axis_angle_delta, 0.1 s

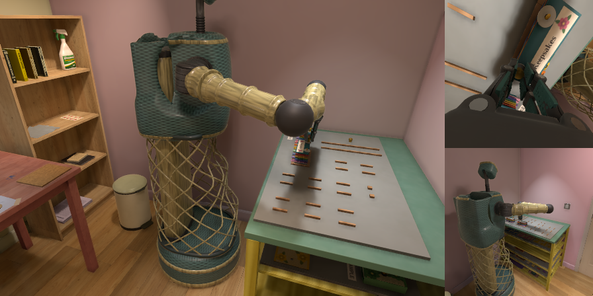R 603 -41 107, 0 -1 -100, -100 -6 0, 16. Base. Camera 470 -1342 632, -20 88 -43, 97 23 0

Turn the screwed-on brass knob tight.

position: 0.0 -0.1 -0.1; rotation: 0.82 -0.17 -0.55 0.3; gripper: 0.7
base: 0.0 0.0 0.0
